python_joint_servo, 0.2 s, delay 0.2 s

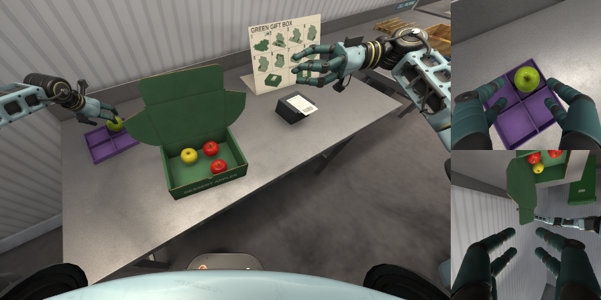R joints 73 53 -58 70 -31 81 16, 550 -190 330, 0 98 -21, -100 0 1, 30, tips 19 -24 131, 19 23 131, -19 23 131, -19 -23 131. L joints 99 62 -116 71 -87 49 -74, 614 472 96, 44 5 -90, 10 -100 0, 63, tips 18 40 131, 19 -40 131, -19 -39 131, -19 39 131. Torso joints 671. Base. Head 0 54. Camera 127 1 561, 58 0 -81, 0 -100 0
right.servo_j([1.267, 0.928, -1.015, 1.218, -0.534, 1.420, 0.273])
right.gripper.move(0.030)
right.move_thumb(0.019, -0.024, 0.131)
right.move_index(0.019, 0.023, 0.131)
right.move_middle(-0.019, 0.023, 0.131)
right.move_ring(-0.019, -0.023, 0.131)
left.servo_j([1.736, 1.090, -2.029, 1.246, -1.520, 0.857, -1.298])
left.gripper.move(0.063)
left.move_thumb(0.018, 0.040, 0.131)
left.move_index(0.019, -0.040, 0.131)
left.move_middle(-0.019, -0.039, 0.131)
left.move_ring(-0.019, 0.039, 0.131)
torso.move(0.671)
base.move(0.000, 0.000, 0.000)
head.move(0.002, 0.943)

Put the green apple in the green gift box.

right.servo_j([1.268, 0.926, -1.015, 1.214, -0.534, 1.421, 0.272])
right.gripper.move(0.031)
right.move_thumb(0.019, -0.023, 0.131)
left.servo_j([1.616, 0.986, -2.012, 1.092, -1.458, 0.778, -1.352])
left.gripper.move(0.059)
left.move_thumb(0.018, 0.038, 0.131)
left.move_index(0.019, -0.036, 0.131)
left.move_middle(-0.019, -0.035, 0.131)
left.move_ring(-0.019, 0.035, 0.131)
